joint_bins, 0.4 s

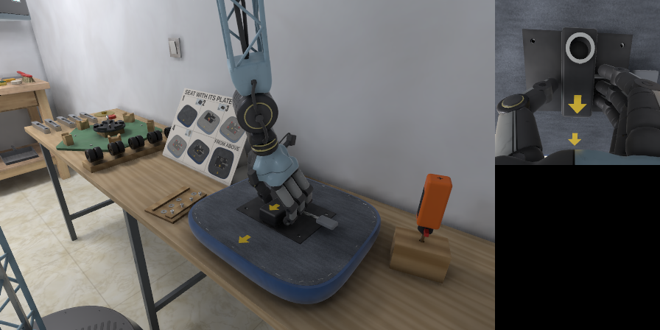R joints 29 75 13 100 -16 -6 53, 701 -146 876, 29 12 -95, 45 -89 2, 65, tips 0 -45 176, 30 43 178, 0 43 178, -30 42 178. Torso joints 849. Base. Camera 424 -736 1288, 28 86 -43, 95 -31 -2

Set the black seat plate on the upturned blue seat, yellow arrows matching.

129 118 129 136 129 130 128 108 128 128 128 128 128 128 128 128 128 128 127 128 128 128 128 128
